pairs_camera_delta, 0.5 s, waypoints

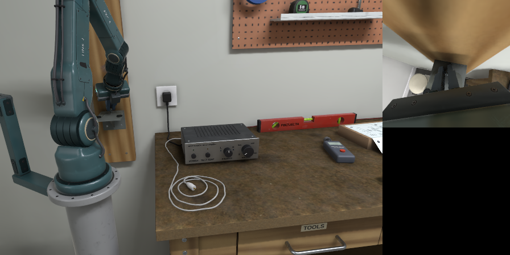R -312 -80 1036, -31 54 78, 86 -19 47, 9. Camera 1271, -3 -94 -34

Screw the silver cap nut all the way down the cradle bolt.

position x=+0 y=+1 z=+0 rotation rx=+0.8 ry=+27.1 rz=+9.6 grip=-1
